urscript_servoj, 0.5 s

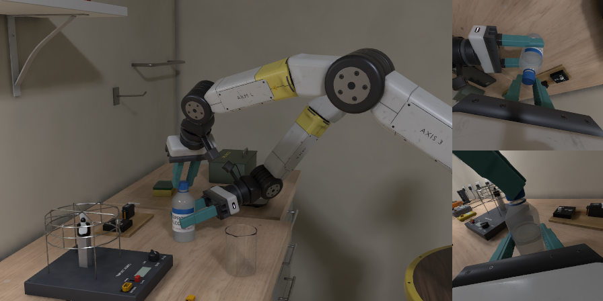R joints 22 55 8 90 103 48 27, 828 -137 58, 73 64 -25, 66 -75 0, 55. L joints -18 53 -1 56 17 47 -46, 822 -146 155, 34 -45 -82, 80 60 0, 26. Camera 417 1010 491, 24 -95 -21, -97 -25 0
servoj([0.3801, 0.9586, 0.1476, 1.5655, 1.8037, 0.8451, 0.4787]) # right
rq_move(128) # right
servoj([-0.3179, 0.9308, -0.0257, 0.9690, 0.3017, 0.8148, -0.8071]) # left
rq_move(194) # left

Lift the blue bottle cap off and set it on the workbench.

servoj([0.3774, 0.9569, 0.1470, 1.5664, 1.8046, 0.8395, 0.4796]) # right
rq_move(139) # right
servoj([-0.6175, 0.9008, -0.4111, 1.1206, 0.2896, 0.6259, -0.1875]) # left
rq_move(255) # left
